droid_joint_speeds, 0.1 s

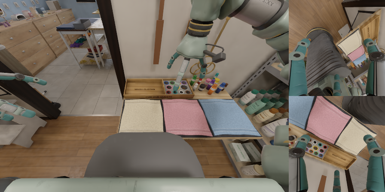R joints 110 35 -79 107 -117 135 116, 425 -154 300, 0 0 -100, 0 100 0, 142, tips 0 -82 147, 71 41 147, -71 41 147. L joints 53 96 -17 123 -91 118 -6, 284 370 299, 16 -40 -90, 98 -5 19, 142, tips 0 82 147, 71 -41 147, -71 -41 147. Torso joints 268. Base. Head 0 49. Camera 102 2 540, 66 0 -75, 0 -100 0

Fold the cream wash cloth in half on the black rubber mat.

[-0.02, 0.00, 0.01, 0.02, 0.00, -0.01, 0.02, 0.00, 0.000, 0.000, 0.000, 0.000, 0.000, 0.000, 0.000, 0.000, 0.000, 0.21, -0.61, -0.17, 0.10, -0.43, 0.35, 0.44, 0.00, 0.000, 0.000, 0.000, 0.000, 0.000, 0.000, 0.000, 0.000, 0.000, 0.007, 0.000, 0.000, 0.00, 0.00, 0.00]
